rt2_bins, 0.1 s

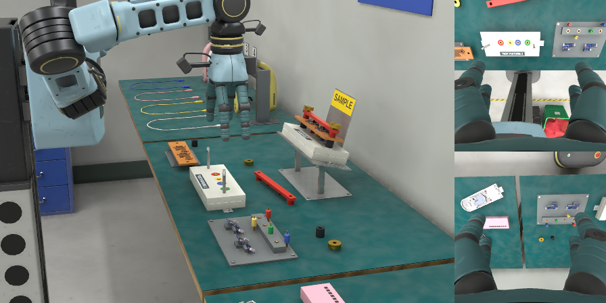R 338 -454 1120, 0 0 -100, 0 100 0, 112, tips 19 -66 131, 19 66 131, -19 66 131, -19 -66 131. L 428 -87 1131, 0 0 -100, 0 -100 0, 112, tips 19 66 131, 19 -66 131, -19 -66 131, -19 66 131. Base. Camera 80 -1548 1436, 22 92 -31, 97 -23 0

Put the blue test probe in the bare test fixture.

0 128 126 126 130 128 128 0 128 128 128 128 128 128 128 128 128 128 128 128 128 128 128 128 128 128 0 128 128 128 128 128 128 128 128 128 128 128 128 128 128 128
